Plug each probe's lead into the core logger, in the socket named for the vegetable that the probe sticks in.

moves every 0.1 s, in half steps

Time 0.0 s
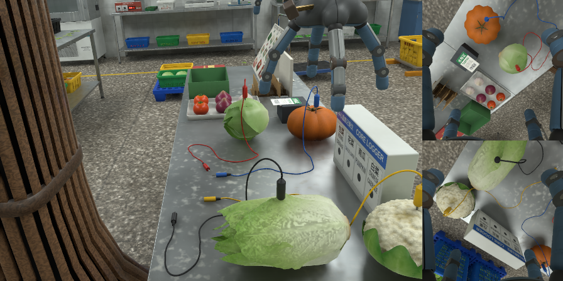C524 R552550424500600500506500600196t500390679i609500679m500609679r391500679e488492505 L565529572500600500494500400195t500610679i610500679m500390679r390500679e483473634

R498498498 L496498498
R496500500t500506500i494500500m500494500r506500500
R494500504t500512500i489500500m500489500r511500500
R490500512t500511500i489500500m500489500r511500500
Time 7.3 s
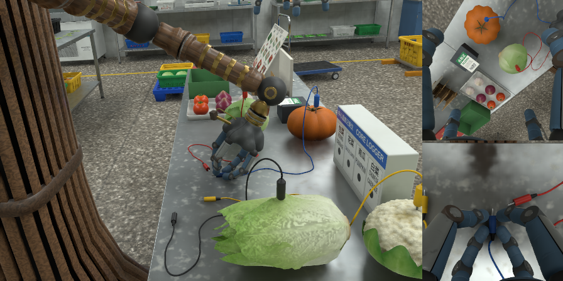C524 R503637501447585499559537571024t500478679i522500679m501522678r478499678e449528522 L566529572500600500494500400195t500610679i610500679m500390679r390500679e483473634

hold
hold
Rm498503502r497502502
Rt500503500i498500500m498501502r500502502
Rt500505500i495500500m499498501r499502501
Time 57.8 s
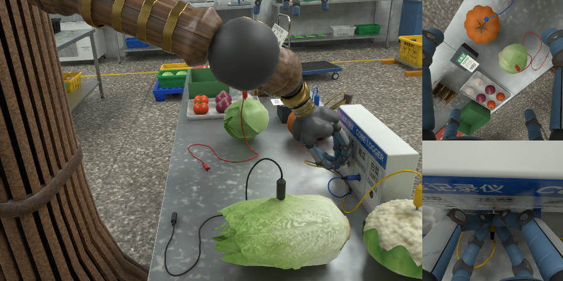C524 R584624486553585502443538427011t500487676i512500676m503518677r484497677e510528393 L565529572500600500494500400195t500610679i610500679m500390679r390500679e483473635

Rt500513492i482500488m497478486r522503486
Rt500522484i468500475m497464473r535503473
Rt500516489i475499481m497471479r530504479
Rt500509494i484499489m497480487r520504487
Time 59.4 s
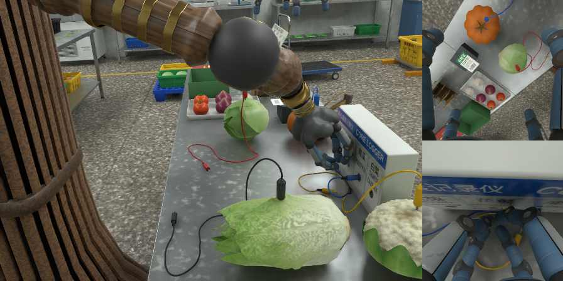C524 R584624486553585502443538427002t500495677i517500677m500517677r484500677e510528393 L565529572500600500494500400195t500610679i610500679m500390679r390500679e483473635

Rt500501501i497500501m500496501r504500501
Rt500498503m500503504
Rt500498502i501499503m500502504r500499502
Ri496500500m500497501r505500500
Ri494500500m500495500r506500499
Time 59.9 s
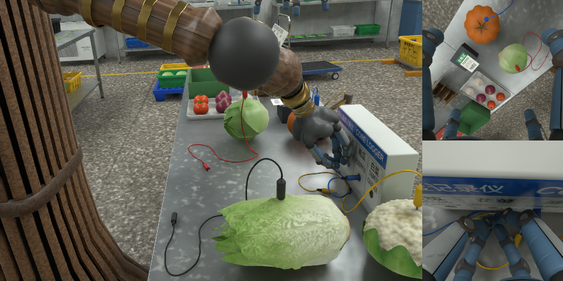C524 R584624486553585502443538427001t500494679i516500679m500514679r484500680e510528393 L565529572500600500494500400195t500610679i610500679m500390679r390500679e483473635

Ri494500499m500494499r507500499
R500498498i493500499m500494500r508500499
Ri492500499m500494500r509500499
R502500498i492501498m500495499r508501497
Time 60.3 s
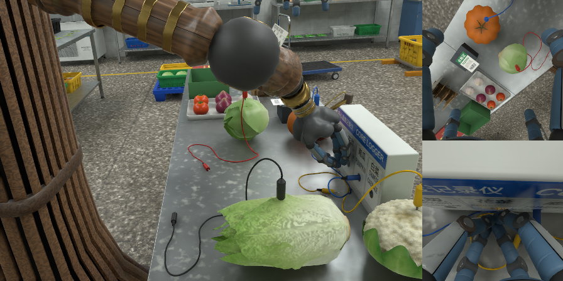C524 R584624486553585502443538427000t500492680i514499681m500510681r486499682e510528393 L565529572500600500494500400195t500610679i610500679m500390679r390500679e483473635

R504500498t500505497i492501495m500493496r510501494
R504498498t500505497i492501495r509501494
Ri491501494m500493495r510501494
R500498500i491501495m500493496r510501495
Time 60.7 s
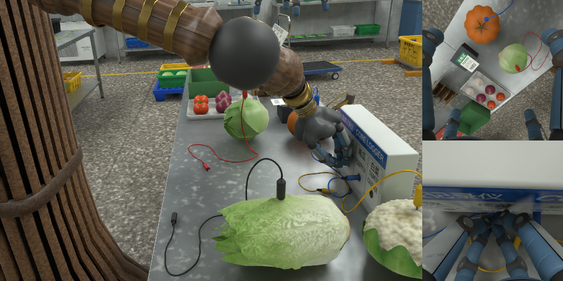C524 R585624486553585502443538427000t500492679i514500681m500509680r487500681e511528393 L565529572500600500494500400195t500610679i610500679m500390679r390500679e483473635

hold
Ri492501496
Rr509501495
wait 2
R490498496t500501498i495501496m500495497r506502496
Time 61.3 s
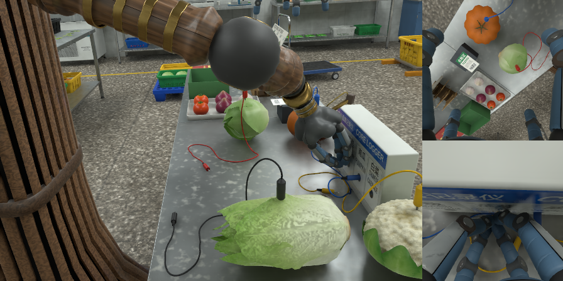C524 R585624486553585502443538427000t500493679i514500681m500509680r487500681e511528394 L565529572500600500494500400195t500610679i610500679m500390679r390500679e483473635

R478498496500502500500t500491500i504502498m500505499r496502498
R464496493500508500500t500483500i514502499m500516500r485502499
R454496487500514500500t500478501i517501500m500520500r482501499
R452496487500520500500t500484500i514500500r486500500
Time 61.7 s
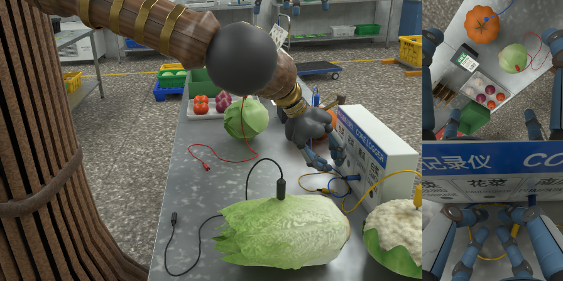C524 R577624484553585498438538432031t500473679i527501679m500524679r473502679e509530391 L565529572500600500494500400195t500610679i610500679m500390679r390500679e483473635

R456496485500524500500t500492500
R460496483500526500500t500498500i502499500r498499500
R462498483500526500500t500503500i497499500m500496500r503499500
R462498485498526500500t500505500i496499500r505499500
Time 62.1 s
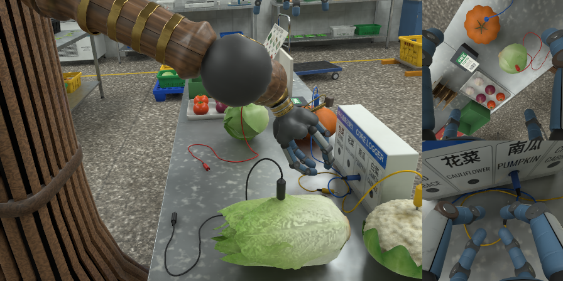C524 R568624480552585488426538445037t500471679i529500679m500528679r470501679e507534391 L565529572500600500494500400195t500610679i610500679m500390679r390500679e483473635

R466496482498524500500t500505500i495500500
R468494484500520500500t500504498i494500497m500494497r506500497
R472496486500516500500t500511494i483500491m500483491r518500491
R480498488498510500500t500502500i497500499m500497499r504500499
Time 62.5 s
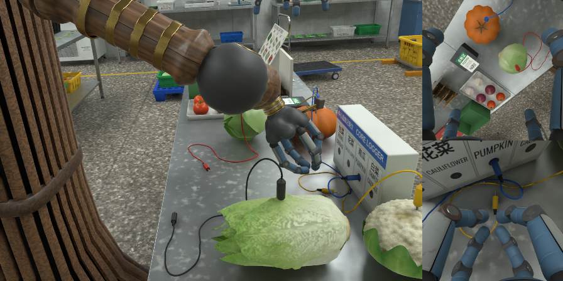C524 R562623477550584481419538456016t500480675i518500674m500516674r483500674e506537392 L565529572500600500494500400195t500610679i610500679m500390679r390500679e483473635

R488498492t500506498i492500497m500492496r508500496
R492498496t500509496i488500494m500488493r512500493
Rt500496502i507500504m500508504r493500504
Ri511500506
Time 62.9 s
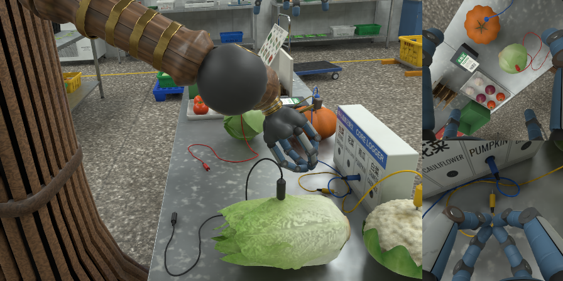C524 R561623476550584480418538456015t500481676i517500675m500516675r484500675e506537391 L565529572500600500494500400195t500610679i610500679m500390679r390500679e483473635

Rr488500506
hold
hold
hold
Rm500501500
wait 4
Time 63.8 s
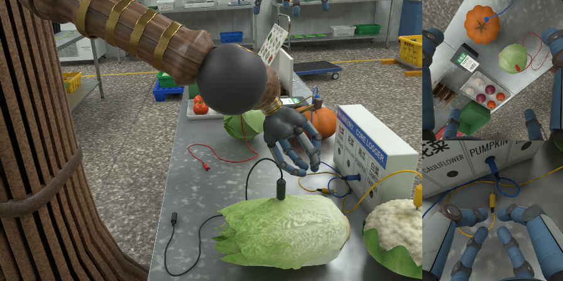C524 R561623476550584480418538456030t500476679i524500679m500525679r475500679e506537392 L565529572500600500494500400195t500610679i610500679m500390679r390500679e483473635

R514508492502500500500t500501499i498500499m500498499r502500499
R532520486t500504498i494500497m500493497r507500497
R546528479502502502500t500501500i499500500m500499500r501500500
R550532477t500502499i496500498m500496498r504500498
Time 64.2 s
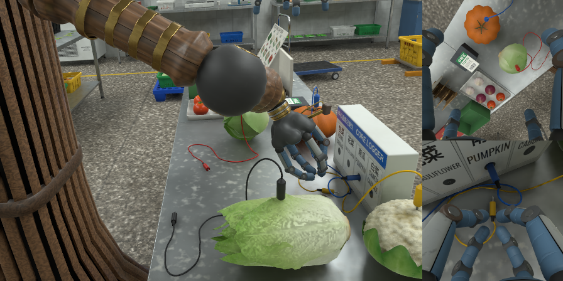C524 R568627474549585480418537457023t500478677i521500677m500521677r479500677e505538391 L565528572500600500494500400195t500610679i610500679m500390679r390500679e483473635

R538536481t500502499i496500498m500496498r504500498
R522536488t500503499i495500498
R508530494
R500522498i499500500
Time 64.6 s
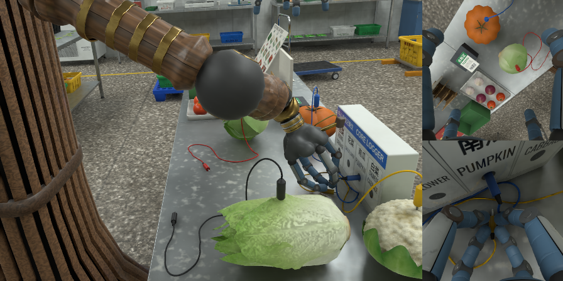C524 R574635471548585480417537458018t500480677i516500675m500517675r483500675e505540393 L565529572500600500494500400195t500610679i610500679m500390679r390500679e483473635

R498516498t500497502i505500503m500504503r496500503
R498512498t500500501i501500501m499500501r500501501
R498508498t500497501i506500503m499505503r495501503
Rt500498501i506500503m498505503r495502503
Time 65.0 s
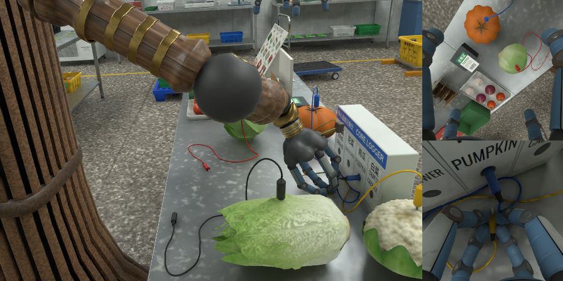C524 R574637471549585480418537458020t500479678i519500677m502519677r481498677e504541394 L565528572500600500494500400195t500610679i610500679m500390679r390500679e483473635

Rt500498501i507500503m497506503r494502503
Rt500502501i501500502
Rt500505500i496500500m498504502r496502502
R496504500t500505500i494500500
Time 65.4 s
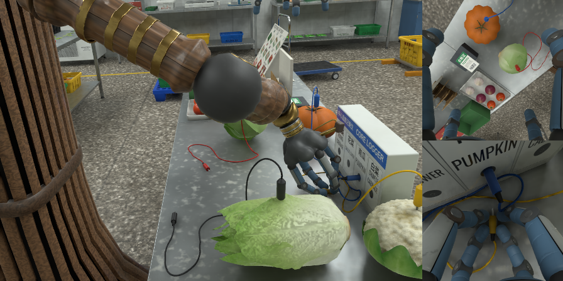C524 R574637471549585480418538458021t500479679i522500679m502520677r481499677e504541393 L565529572500600500494500400195t500610679i610500679m500390679r390500679e483473634

Rt500502499i496500498m498500500r500501500
Rt500504497i493500496m498494498r506501498
Rt500504497i493500496m498493498r506502498
hold
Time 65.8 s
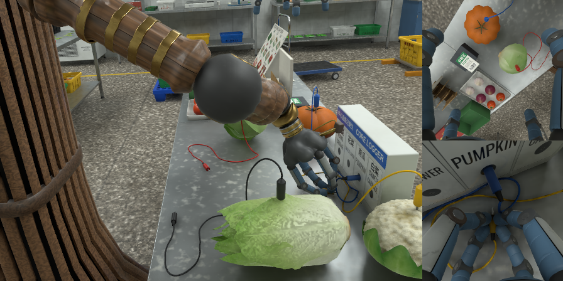C524 R574638472549585480418537458013t500485677i514500676m503517677r483497677e504541394 L565529572500600500494500400195t500610679i610500679m500390679r390500679e483473634

R498502498i498500499
Rt500501500
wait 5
R498500498
R498494498
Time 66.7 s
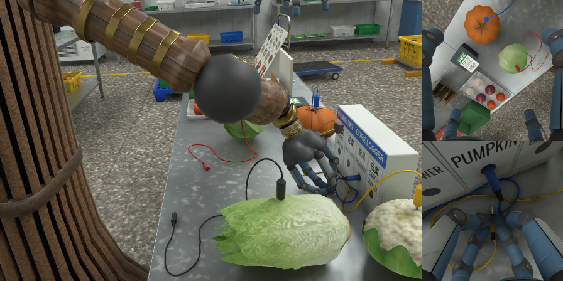C524 R573638472549585480418538458010t500486676i513500675m504516677r484497677e504542394 L565529572500600500494500400195t500610679i610500679m500390679r390500679e483473635

R496486498
R490478502r504503498
R484472506
R478466506
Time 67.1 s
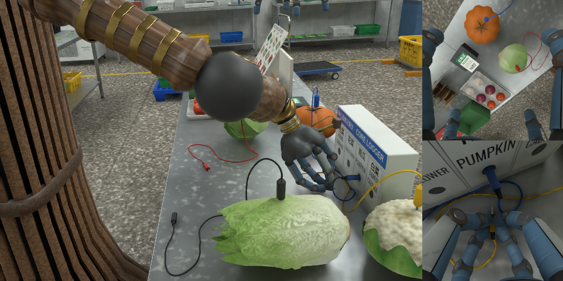C524 R572634472549585481418538458011t500486676i513500675m503517677r483497677e504540393 L565529572500600500494500400195t500610679i610500679m500390679r390500679e483473635

R476464506
R482470504
R486476502
R492486502
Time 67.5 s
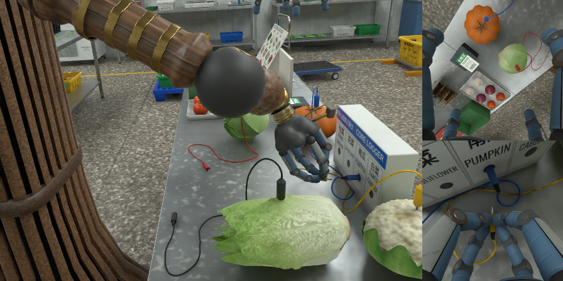C524 R568627474549585481418538458011t500486676i513500675m503517677r483497677e505538391 L565528572500600500494500400195t500610679i610500679m500390679r390500679e483473635

R496496500
hold
hold
R500494502500496500500
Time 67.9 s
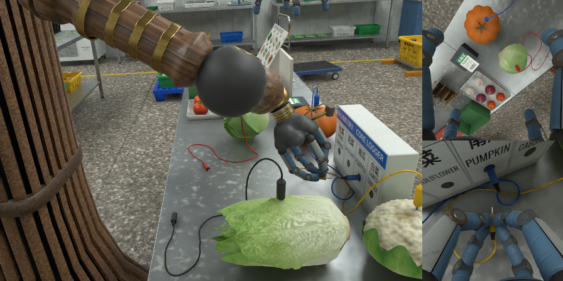C524 R568627474549585481418537457011t500486676i513500675m503517677r483497677e505538391 L565529572500600500494500400195t500610679i610500679m500390679r390500679e483473635

R502488506500490500500
R508486514500482500500
R512488520500474500500
R518490526500468498500
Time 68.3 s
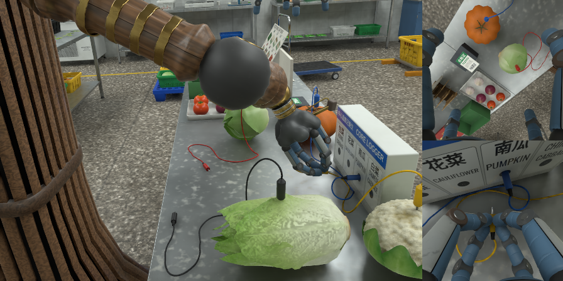C524 R570625477551585487424537447011t500486676i513500675m503517677r483497677e507535390 L565528572500600500494500400195t500610679i610500679m500390679r390500679e483473635

R522492528500468498500
R526494528500470500500
R526496524500476500500
R528498516502486500500
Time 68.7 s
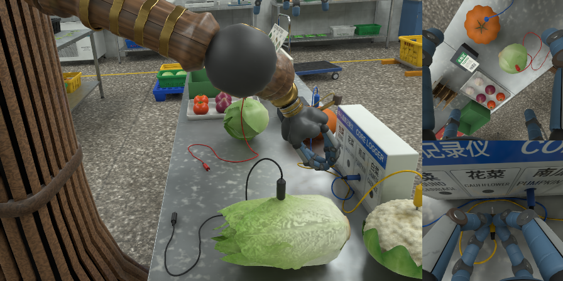C524 R577624485553585498438537431011t500486676i513500675m503517677r483497677e509530392 L565529572500600500494500400195t500610679i610500679m500390679r390500679e483473635

R528498508502494500500
R522498502
R512498500
hold
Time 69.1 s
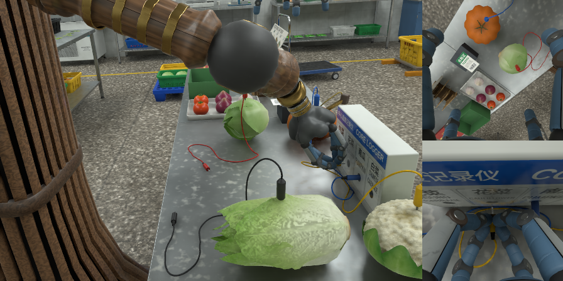C524 R581624485553585499439537430011t500486676i513500675m503517677r483497677e510529393 L565529572500600500494500400195t500610679i610500679m500390679r390500679e483473635

hold
R498498498
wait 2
R502498498
R506498498
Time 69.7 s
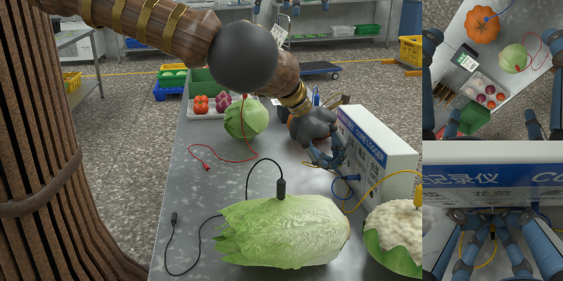C524 R582624485553585499439537430011t500486676i513500675m503517677r483497677e510529393 L565529572500600500494500400195t500610679i610500679m500390679r390500679e483473635

R508498500
R508498498
R506498498
R502498498
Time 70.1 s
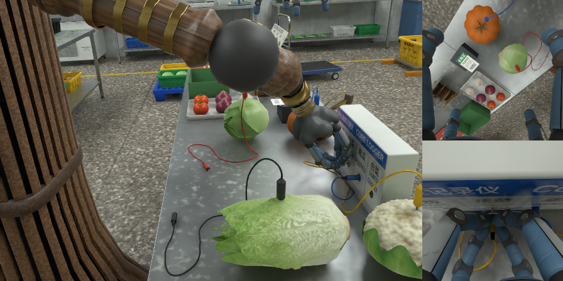C524 R584624486553585499439537430011t500486676i513500675m503517677r483497677e510529394 L565529572500600500494500400195t500610679i610500679m500390679r390500679e483473635

R500498498
hold
hold
R500500498t500503499i495500498m497492496r508503496
Rt500512493i482500489m497479487r522503487
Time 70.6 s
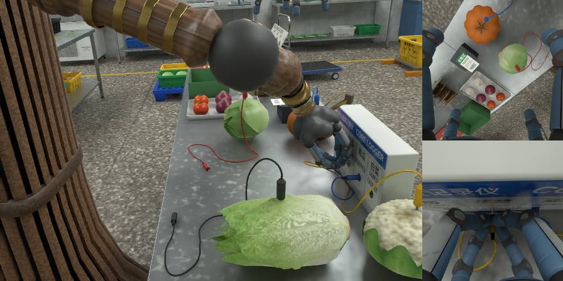C524 R584624485553585499439537430010t500487676i512500675m503517677r483497677e510529394 L565528572500600500494500400195t500610679i610500679m500390679r390500679e483473635

R502500498t500522485i469500476m497465473r535503474
R504500498t500521484i468499474m497464471r537503471
R504500500t500521483i467499472m497463469r537504469
R504500500r537504469
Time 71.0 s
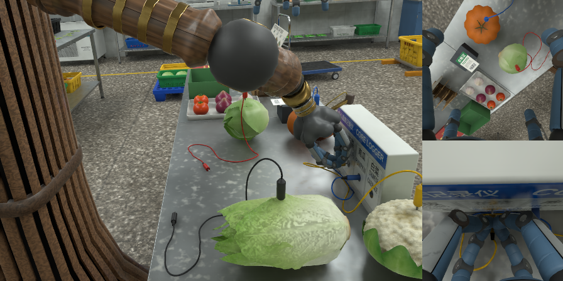C524 R584624486553585499439537430003t500492673i509502673m503514675r486496676e511529395 L565528572500600500494500400195t500610679i610500679m500390679r390500679e483473635

R504500498
R506500498i468498473
hold
Rt500520485
